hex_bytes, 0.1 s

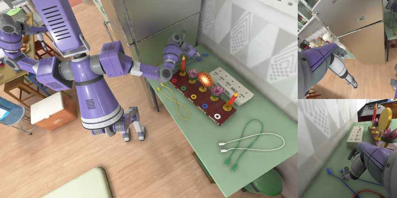R 238 828 864, 56 74 37, 50 6 -87, 17, tips 17 24 107, 18 67 108, 6 44 75, -10 40 66. L -712 495 771, 0 100 0, -51 0 -86, 96, tips 15 12 123, 21 -106 124, 4 -106 125, -13 -107 122. Base. Camera 924, -14 85 50, 99 17 0

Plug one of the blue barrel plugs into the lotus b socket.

7878048927E17697F8D817FF826801800800800800800800800800800800800800800800800000800800800800800800800800800800800800800800800
